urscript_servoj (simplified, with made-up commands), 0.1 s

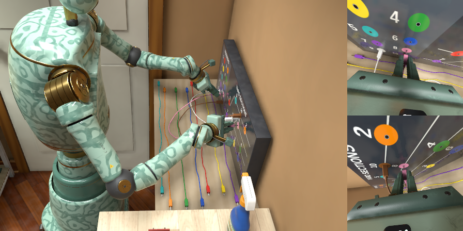R joints 33 33 -31 100 60 -41 -109, 611 -143 171, 74 57 -35, -4 -49 -87, 11. L joints 43 20 -42 92 34 -84 -115, 629 146 107, 71 -3 -71, -5 -100 -1, 11. Torso joints 328. Base. Camera 257 -1037 1026, 11 74 -66, 99 -12 4
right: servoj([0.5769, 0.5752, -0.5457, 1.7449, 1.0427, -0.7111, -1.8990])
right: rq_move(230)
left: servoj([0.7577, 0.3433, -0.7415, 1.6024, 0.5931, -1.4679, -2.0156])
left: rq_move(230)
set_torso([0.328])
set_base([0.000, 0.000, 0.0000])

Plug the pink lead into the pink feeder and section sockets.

right: servoj([0.6032, 0.5681, -0.5595, 1.7062, 1.0626, -0.7002, -1.9214])
right: rq_move(255)
left: servoj([0.7765, 0.3341, -0.7455, 1.5653, 0.5925, -1.4465, -2.0288])
left: rq_move(255)
set_base([0.000, 0.000, -0.0002])
